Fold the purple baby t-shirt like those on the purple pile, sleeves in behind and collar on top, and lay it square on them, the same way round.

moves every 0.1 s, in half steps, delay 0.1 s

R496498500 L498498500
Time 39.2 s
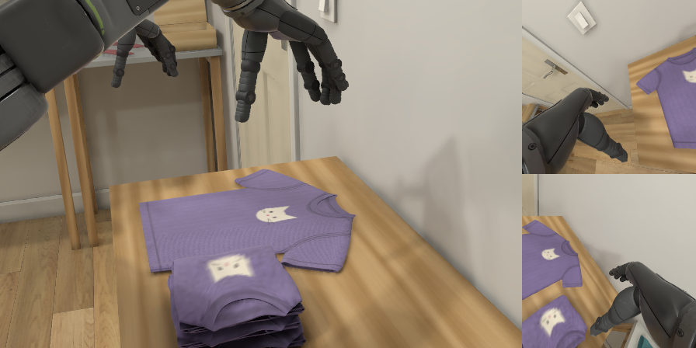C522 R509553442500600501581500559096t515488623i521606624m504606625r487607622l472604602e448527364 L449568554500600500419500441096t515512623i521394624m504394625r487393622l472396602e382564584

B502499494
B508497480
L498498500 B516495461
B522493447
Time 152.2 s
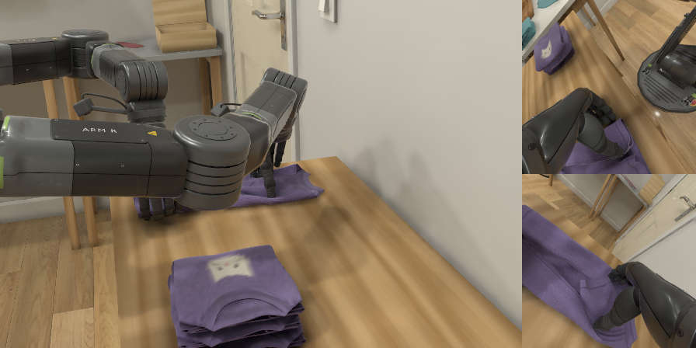C522 R502618537500600500478500598086t512496625i521597626m504597626r487597621l472598606e484571441 L452618512493595530479469593044t509504624i521444626m504445625r487444622l472431610e414563587

L498482504492500498500
L498482502492500498500
L498486502494500500500
L498490500496500500500
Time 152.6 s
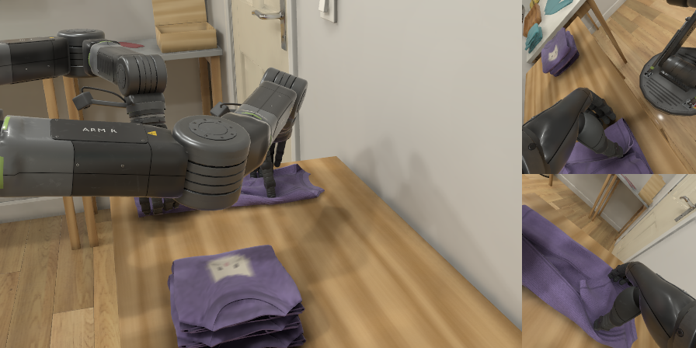C522 R502618537500600500478500598086t512496625i521597626m504597626r487597621l472598606e484571441 L452615512495597525478474594044t509504624i521444626m504445625r487444622l472431610e411562589

L500494500
hold
hold
Lt503485500
Lt505470501
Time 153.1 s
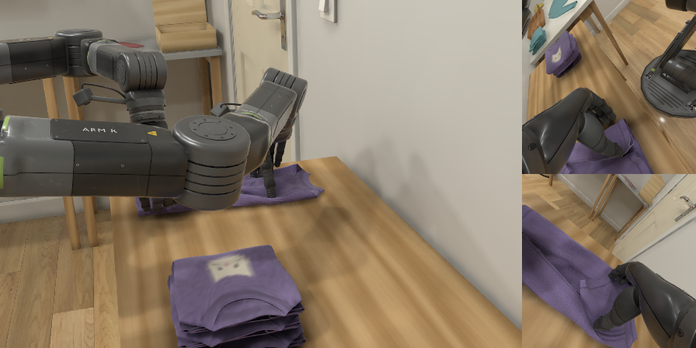C522 R502618537500600500478500598086t512496625i521597626m504597626r487597621l472598606e484571441 L452614513495597524478476595044t509504624i521444626m504445625r487444622l472431610e411562590

Lt505468500
hold
Lt502490499
hold
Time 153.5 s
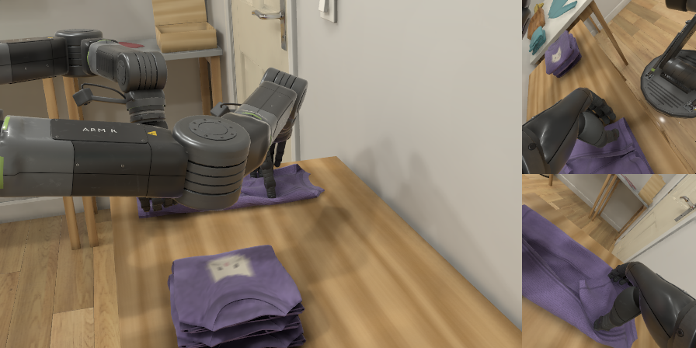C522 R502618537500600500478500598086t512496625i521597626m504597626r487597621l472598606e484571441 L452614513495597524478476595013t514473625i521444626m504445625r487444622l472431610e411562590

hold
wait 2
L498498502504500500500
L498500506510500502500
L498502506516500502500
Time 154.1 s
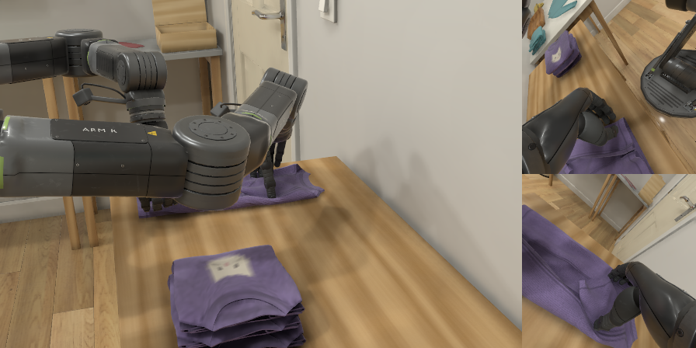C522 R502618537500600500478500598086t512496625i521597626m504597626r487597621l472598606e484571441 L452614513495597524478475594010t515470624i521444626m504445625r487444622l472431610e411562590

L498504504516500504500
L498506500514500502500
L498510500510500502500
L498510498508500502500
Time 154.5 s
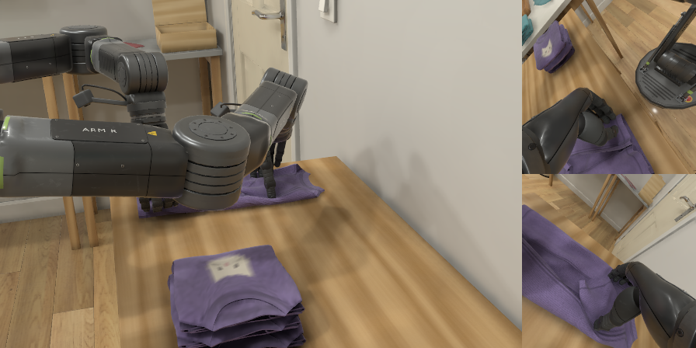C522 R502618537500600500478500598086t512496625i521597626m504597626r487597621l472598606e484571441 L452615514492594534479465591010t515470624i521444626m504445625r487444622l472431610e414560587

L498512498506500502500
L500512498506500500500
L500510498504500500500
L498504498
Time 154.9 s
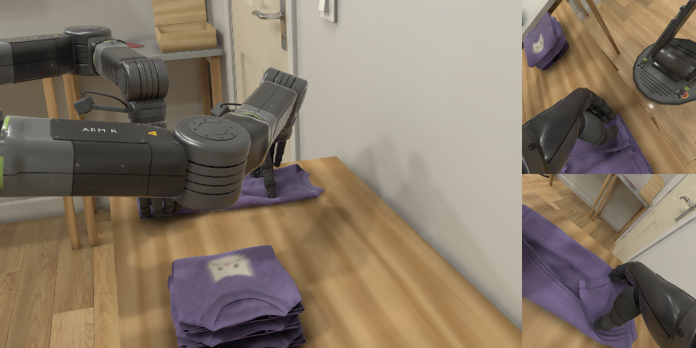C522 R502618537500600500478500598086t512496625i521597626m504597626r487597621l472598606e484571441 L452618515491592538479461590010t515470624i521444626m504445625r487444622l472431610e416561586

L498502498502500500500m500499500
hold
hold
hold
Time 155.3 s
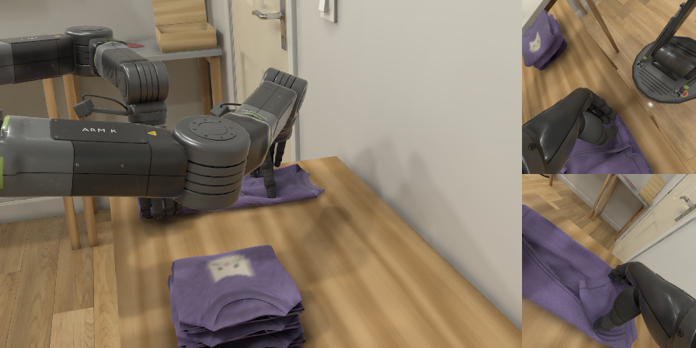C522 R502618537500600500478500598086t512496625i521597626m504597626r487597621l472598606e484571441 L452618514491591540479459589009t515470624i521446625m504446625r487444622l472431610e417561585

R498488498 L498490500
R498480498 L498480500e500484502
R498472498 L498474500
R498472500 L498474500
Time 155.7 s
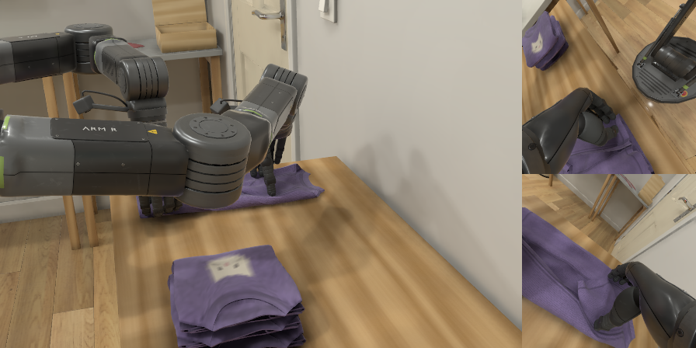C522 R502616537500600500478500598086t511496624i521597626m504597626r487597621l472598606e485570441 L452616514491591540479459589010t515470624i521445626m504445625r487444622l472431610e417559585

R498472500 L498472498
R498474498 L498474498
R498482498 L498484498
hold
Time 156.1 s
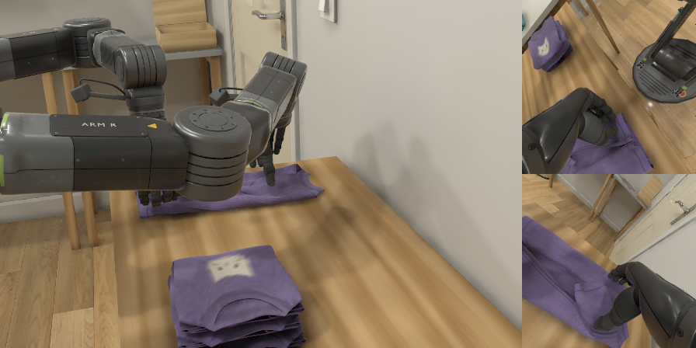C522 R502611537500600500478500598086t511496624i521597626m504597626r487597621l472598606e485568441 L452611514491591540479459589010t515470624i521444626m504445625r487444622l472431610e417557585

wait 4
R498498500
hold
hold
R498498498
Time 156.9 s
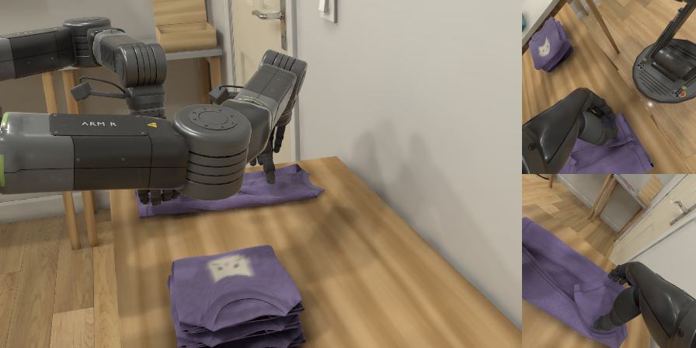C522 R502611537500600500478500598086t511496624i521597626m504597626r487597621l472598606e485567442 L452611514491591540479459589010t515470624i521444626m504445625r487444622l472431610e417556585

hold
Rt504501500i500498500m500498500r500496500l500498501 L500496502t500499500i500494500m500493500r500494500l500504500
R494490496500504498500t504507500i500492500m500492500r500491500l500493503e502490490 L500488516496496498500t500504500i500488500m500488500r500488500l500499500
R488480492500510498500t503510500i500489500m500489500r500487500l500490503e507484482 L499478532492490498500t500510500i500483500m500485500r501489500l500493500
R484472490500516500500t501511500i500489500m500489500r500487500l500489502e507482474 L497472546490488496500t500515500i500482500m500484500r501487500l500487500
R482470489500518500500t500510500i500489500m500488500r500488500l500489501e507484476 L496470552488486496500t500518500i500482500m500482500r500485500l500484500
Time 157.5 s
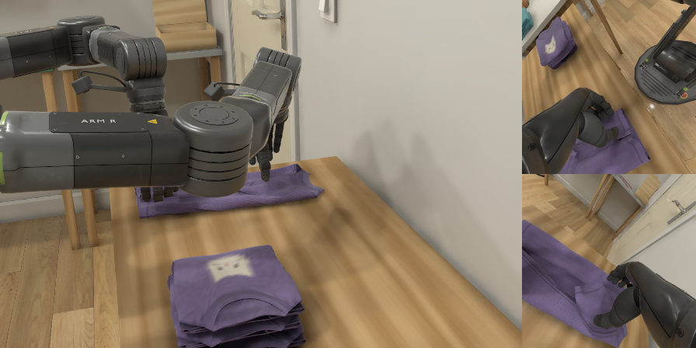C522 R500608537500600500482500598069t515504625i521588626m504589626r487587621l473589609e486566440 L452609519490593536475463589029t515475624i521431626m504432625r488433622l472428610e413556588

R482470489500520500500t500510500i500489500m500488500r500488500l500488500e507482478 L496466554486486496500r500487500l501490500
R480470489500520500500t500510500i500489500m500488500r500495500l500495500e507480478 L496466556486484496500r500489500l501494499
R478472487502522500500t500510500i500495500m500494500r500495500l500495500e507478480 L498466560486484494500l500497499
R476476485500524500500t500499500l500497500 L498468560486482494500
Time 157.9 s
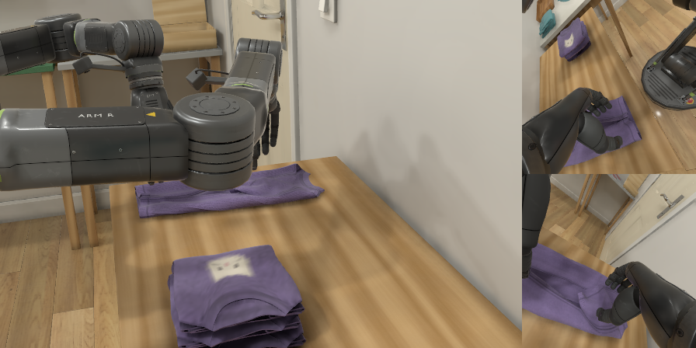C522 R497603535500600500496500600044t515515625i521575626m504574626r487575621l472578609e487562435 L451602530491596526465472589059t515490624i521416626m504416625r488417622l473415609e400555596

R474480485500526500500t501509499i500493499m500495499 L498468560486482496500l500498500
R472486485500526500500t500502500i500498500m500498500 L500470560486482496500
R470492487500528500500t500506499i500496499m500497499 L502472560488484496500
R466498487500532500500t499500500i500502500m500501500 L502472560492484496500
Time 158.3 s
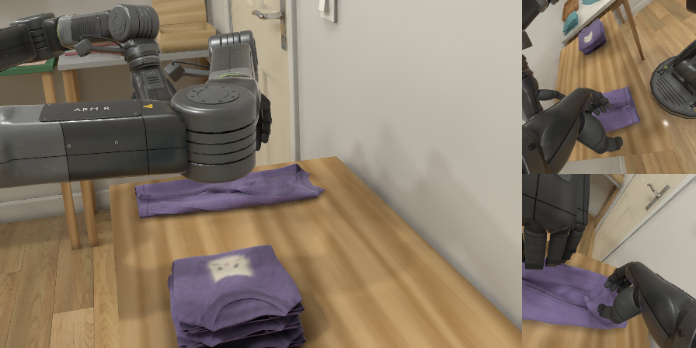C522 R492600532500600500514500599034t515521624i521571625m504571625r487573621l472575609e488558430 L451596542492599515453483587060t515491624i521416626m504416625r488416622l472413609e386556602

R462498489500534500500 L500474558494484496500
R458498489500536500500 L502474558496484494500
R456498491500536500500 L502474558494484496500e464490505
R454498493500536500500 L504476556494484496500
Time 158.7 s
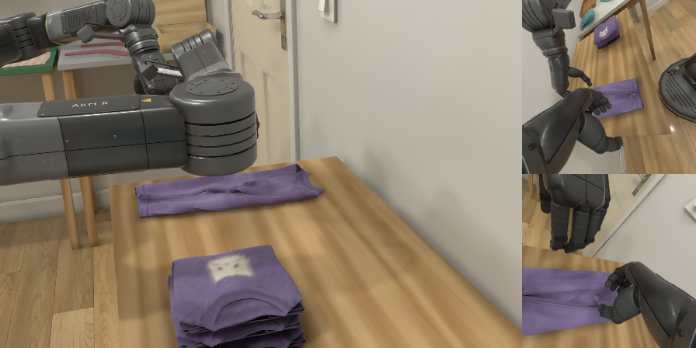C522 R484600530500600500538500593035t515522624i521572625m504571625r487573621l472575609e488555429 L452592554494599510443489582060t515491624i521416626m504416625r488416622l473413609e376555604

R452498493500536500500 L504476556494484496500
R452498495500536500500e495486532 L502480552496484494500
R452498495500536500500e493484538 L503480550494484494500
R452496495500536500500 L503482546494484496500
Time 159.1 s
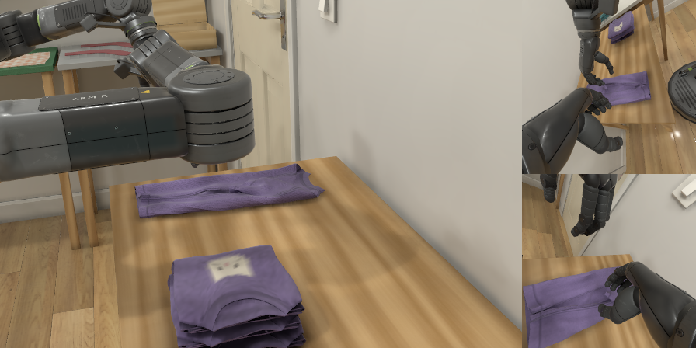C522 R475600529500600500559500580035t515522624i521572625m504571625r487573621l472575609e488554434 L453587566497600505434494575060t515491624i521416626m504416625r488416622l473413609e369554605

R452498495500536500500 L503482544494484496500
R454498495500536500500 L503484540496486496500
R456500495502534498500 L501486534496488496500
R458502495502532496500 L499488530498490498500
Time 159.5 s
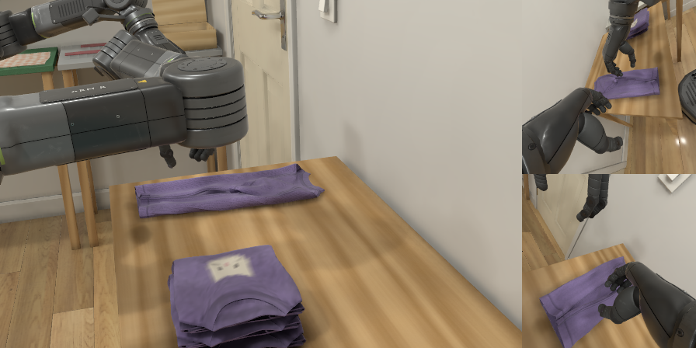C522 R465600529500600500578500563035t515522624i521572625m504571625r487573621l472575609e486552442 L453585575500600500426500568060t515491624i521416626m504416625r488416622l473413609e364554605

R458510495502530496500 L499490526500494500500
R458516495502530496500 L501490526502494500500
R462522495502528494500e478506551 L501492522502494500500
R464524497502526494500e476496551 L499492520500494500500
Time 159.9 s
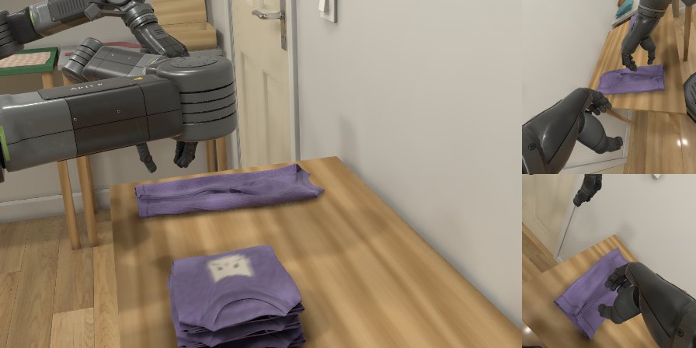C522 R457602528504600502589496545035t515522624i521572625m504571625r487573621l472575609e482553452 L454583580500600500423500564060t515491624i521416626m504416625r488416622l473413609e363554605

R466522497502524496500e477500545 L498492516500496500500
R468522497502524496500e477510543 L500492514500496500500
R470520495502522496500 L500494512502496500500
R476520495500518496500 L500498508500496500500
